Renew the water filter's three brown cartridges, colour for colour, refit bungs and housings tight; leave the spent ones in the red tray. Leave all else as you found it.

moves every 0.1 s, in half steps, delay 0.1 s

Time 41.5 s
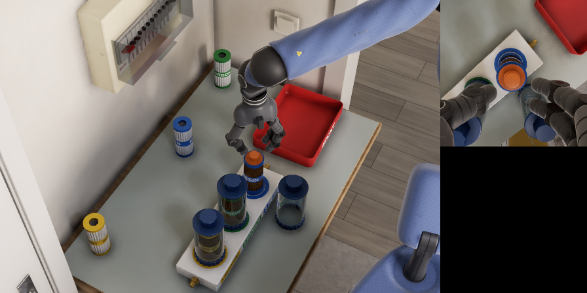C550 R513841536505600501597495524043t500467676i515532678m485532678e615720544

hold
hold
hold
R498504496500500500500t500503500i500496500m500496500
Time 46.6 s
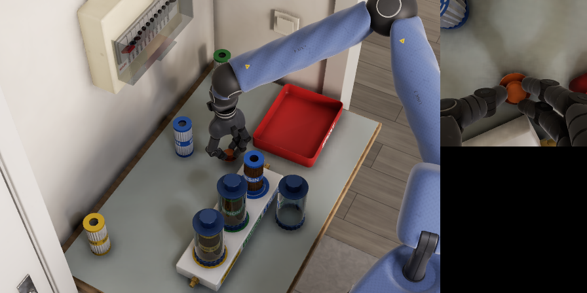C550 R496888568505600503585495553014t500481675i515519677m485516677e591752563

R500502496
hold
hold
R500500496500498500500t500512495i500489496m500492497
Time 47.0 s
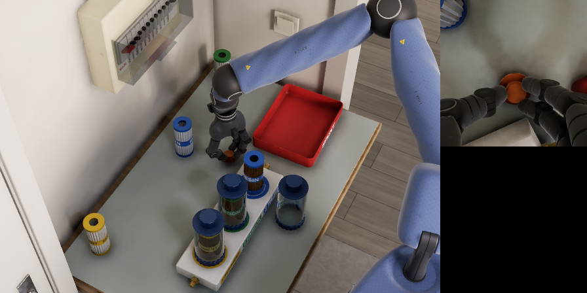C550 R496888568504600503585495552014t500481675i515519677m485516676e591754564

R500498496t500499500i500499500m500499500
Rt500498500i500501500m500501500
Rt500497500i500503500m500503500
R500498498500502500500t500497500i500504500m500504500
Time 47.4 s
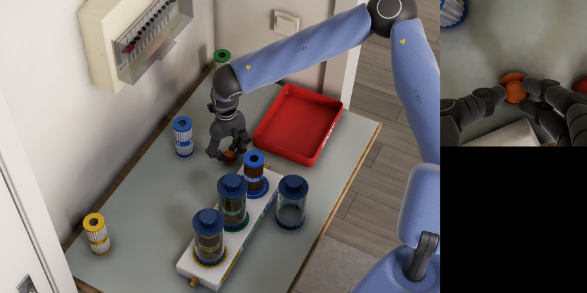C550 R496888568504600503585495553018t500478675i515521677m485517677e592754564

R500494498t500492500i500509500m500511500
R500472496500504500500t500483501i500519501m500522501
R500446496500510500500t500480501i500521500m500524501
R502414494500522500500i500515500m500516501
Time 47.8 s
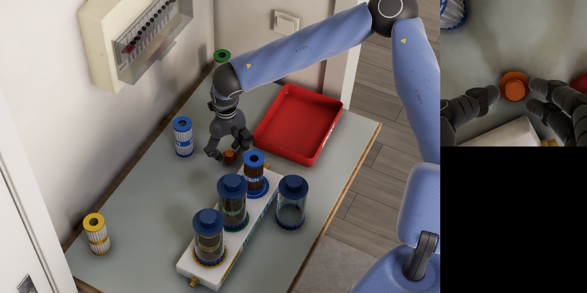C550 R496885568504600503586495551043t500467676i515533678m485532677e592753564

R504396488498532500500i500507500
R508386480500538502500e530454479
R513388470500538500500e532452477
R523396454498538500500e538456479
